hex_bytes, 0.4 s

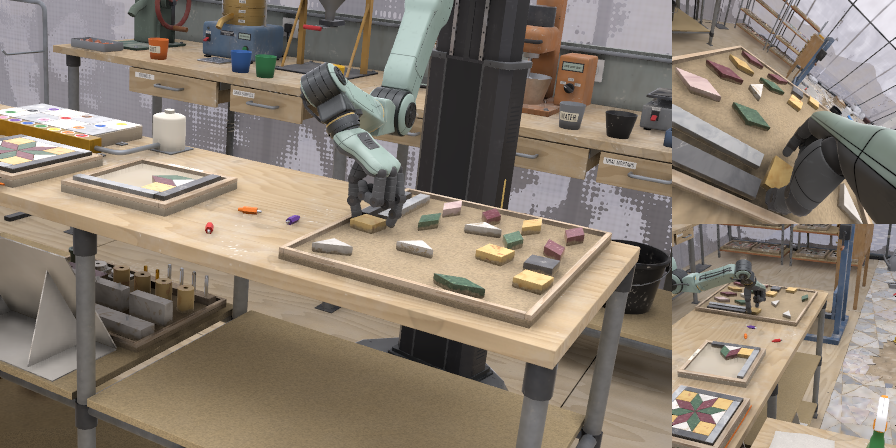R 112 494 1619, 2 100 -1, 80 -2 -60, 37, tips 19 17 149, 19 95 150, 8 52 89, -13 49 79. Base. Camera 535, 2 31 95, 100 -8 0

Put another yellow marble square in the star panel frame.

7FE7DB841800800800AE5800800800800800800800800800800800800800800800
